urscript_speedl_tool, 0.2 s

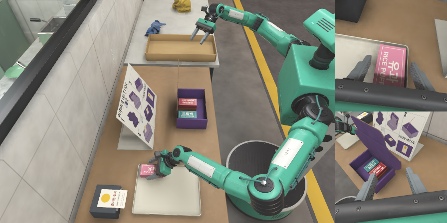R 161 675 1196, -55 58 -60, -73 0 68, 60. L -97 987 535, -73 68 3, 5 0 100, 80. Base. Camera 1801, -1 73 68, 100 1 0

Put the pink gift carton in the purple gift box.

speedl(in_tool([0.000, 0.000, 0.000, 0.00, 0.00, 0.00]), a=5) # right
rq_move(116) # right
speedl(in_tool([-0.001, -0.001, -0.005, 0.00, -0.01, 0.00]), a=5) # left
rq_move(139) # left
set_base([0.000, 0.000, 0.00])
